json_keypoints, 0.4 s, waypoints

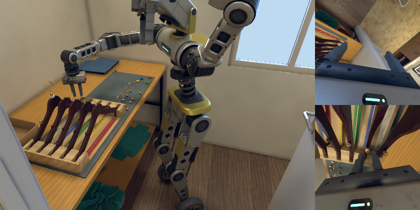R 545 -167 549, 0 -1 -100, 98 -19 0, 24. L 303 305 957, 19 35 -92, 12 92 37, 110. Base. Camera 498 940 1166, -29 -78 -56, -94 34 0
{"right": {"points": [545.3, -166.3, 668.5, 523.3, -162.8, 548.6, 566.5, -171.2, 548.5]}, "left": {"points": [280.3, 263.4, 1067.3, 310.5, 365.1, 981.4, 294.5, 245.5, 932.8]}, "base": [0.0, 0.0, 0.000]}

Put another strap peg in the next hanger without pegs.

{"right": {"points": [473.8, -298.0, 678.1, 452.0, -294.4, 558.2, 495.2, -302.3, 558.1]}, "left": {"points": [279.5, 263.3, 1067.5, 309.8, 365.0, 981.6, 293.9, 245.5, 932.9]}, "base": [-0.1, 0.0, 0.000]}
